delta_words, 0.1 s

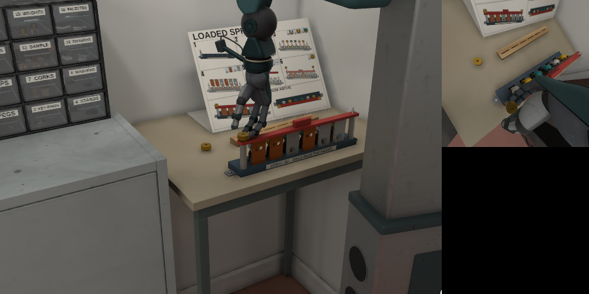R 41 429 1033, -43 80 -43, 56 60 57, 39, tips 15 20 125, 23 72 125, 7 74 125. Base. Camera 551, -1 42 91, 100 2 0

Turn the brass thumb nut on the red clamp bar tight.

R left 1 up 1 away 1 cw 29 close 15t500499500i499498500m500493498 B500500500
